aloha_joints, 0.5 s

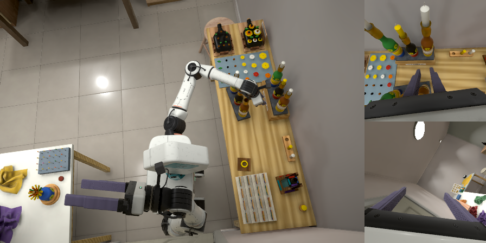R joints 156 -3 -15 32 10 69 -121, -106 -147 1023, -97 8 24, -20 36 -91, 128. L joints 118 71 -105 102 -98 80 45, 534 418 247, 44 11 -89, 24 -97 0, 31. Torso joints 312. Base. Camera 224 -209 1694, -10 33 -94, 99 0 -10
[2.058, 1.233, -1.837, 1.787, -1.704, 1.398, 0.787, 0.24, 2.715, -0.055, -0.258, 0.558, 0.173, 1.198, -2.105, 1.00, 0.312, 0.000, 0.000, 0.000]

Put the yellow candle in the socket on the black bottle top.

[1.910, 0.919, -1.899, 1.639, -1.761, 1.228, 0.997, 0.24, 2.724, -0.057, -0.258, 0.539, 0.173, 1.207, -2.102, 1.00, 0.310, 0.000, 0.000, 0.000]
